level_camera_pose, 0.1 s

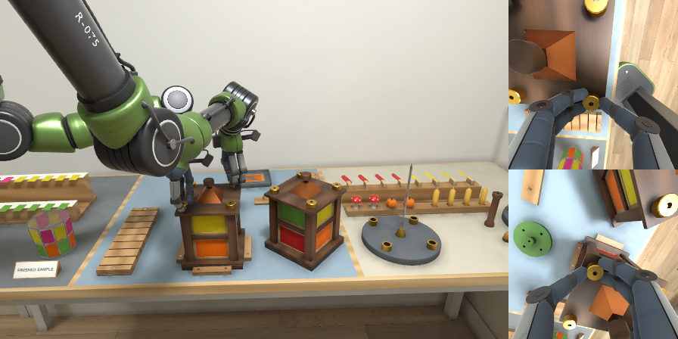R -74 432 873, 2 100 -5, 46 -5 -89, 15, tips 0 -16 144, 12 15 146, -12 16 146. L -191 432 753, 0 100 5, -6 5 -100, 15, tips 0 16 144, 12 -16 146, -12 -16 146. Base. Camera 624, -2 42 91, 100 4 0
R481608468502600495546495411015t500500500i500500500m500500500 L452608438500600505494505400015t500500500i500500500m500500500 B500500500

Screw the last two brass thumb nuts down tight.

R481608468502600495544495410000t500512496i500491497m500489496 L452608438500600505492505400000t500486494i500510496m500512496
